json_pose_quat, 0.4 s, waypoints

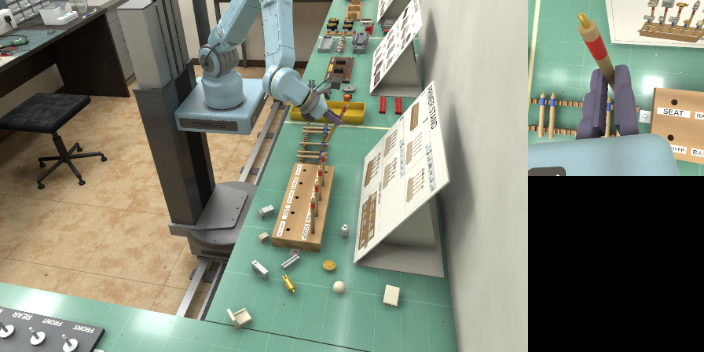R 510 -317 155, 75 18 -64, 24 -97 0, 8. Base. Camera 588 -1319 743, -23 76 -61, 97 24 -7
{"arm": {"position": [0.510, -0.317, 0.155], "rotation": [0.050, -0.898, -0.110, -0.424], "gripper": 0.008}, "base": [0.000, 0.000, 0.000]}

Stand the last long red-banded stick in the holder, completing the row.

{"arm": {"position": [0.490, -0.396, 0.141], "rotation": [0.010, -0.806, -0.013, -0.592], "gripper": 0.000}}
